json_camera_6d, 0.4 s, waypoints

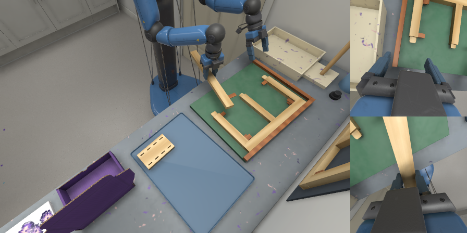R 171 -206 886, 7 52 85, -94 33 -13, 36. L 434 -327 929, 36 80 48, -80 53 -28, 94. Base. Camera 776, -4 -50 -86
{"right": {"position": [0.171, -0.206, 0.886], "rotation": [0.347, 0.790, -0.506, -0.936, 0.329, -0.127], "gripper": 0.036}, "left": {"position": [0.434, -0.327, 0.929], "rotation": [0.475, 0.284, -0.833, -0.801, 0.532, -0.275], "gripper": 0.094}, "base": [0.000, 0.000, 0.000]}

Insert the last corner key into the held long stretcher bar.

{"right": {"position": [0.226, -0.186, 0.897], "rotation": [-0.178, 0.851, -0.495, -0.983, -0.126, 0.136], "gripper": 0.026}, "left": {"position": [0.434, -0.327, 0.929], "rotation": [0.475, 0.284, -0.833, -0.801, 0.531, -0.275], "gripper": 0.094}, "base": [0.000, 0.000, 0.000]}
